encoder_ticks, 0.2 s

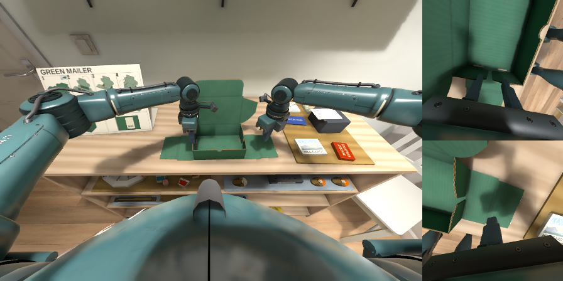R joints 89 45 -102 94 88 -78 20, 488 -227 82, 0 -1 -100, 50 -87 1, 0. L joints 81 20 -92 80 84 -85 -33, 500 68 79, -3 0 -100, -100 5 3, 40. Torso joints 439. Base. Head -1 49. Camera 105 -1 514, 65 -1 -76, -1 -100 0
3058,2556,889,3114,3049,1158,2271,0,2973,2280,1007,2962,3009,1078,1676,40,439,0,0,2048,2042,2611

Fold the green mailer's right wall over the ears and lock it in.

3036,2575,887,3083,3039,1173,2327,0,2958,2279,997,2957,3003,1088,1674,41,439,0,0,2048,2042,2611
